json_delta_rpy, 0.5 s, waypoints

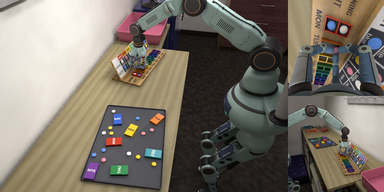R 582 -173 35, 0 0 -100, 92 -39 0, 12, tips 0 -14 132, 12 7 132, -12 6 132. Base. Camera 305 907 741, 17 -75 -64, -98 -22 0

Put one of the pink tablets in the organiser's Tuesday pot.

{"arm": {"position": {"x": 0.7, "y": 1.2, "z": -5.4}, "rotation": {"roll": -0.1, "pitch": -0.1, "yaw": 0.6}, "grip": 0.00, "thumb": {"thumb_x": 0.0, "thumb_y": 2.1, "thumb_z": -1.2}, "index": {"index_x": -2.8, "index_y": -1.5, "index_z": -1.5}, "middle": {"middle_x": 2.2, "middle_y": -1.7, "middle_z": -1.0}}, "base": {"forward": -0.1, "left": 0.3, "turn_left": 0.0}}
